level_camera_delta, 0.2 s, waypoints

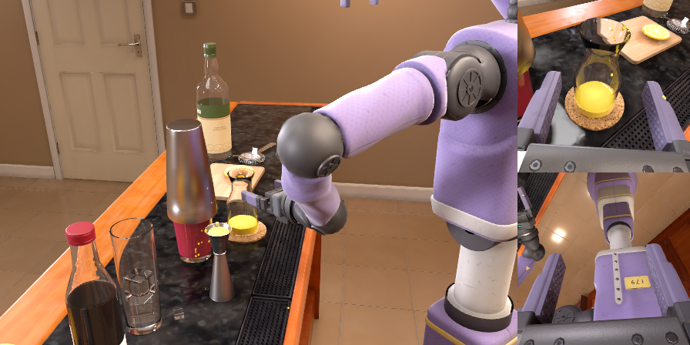R 197 83 1045, 0 100 0, 82 0 57, 68. L 2 413 878, -58 12 80, 81 0 59, 68. Camera 538, -1 39 92, 100 2 0

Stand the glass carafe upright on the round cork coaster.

done
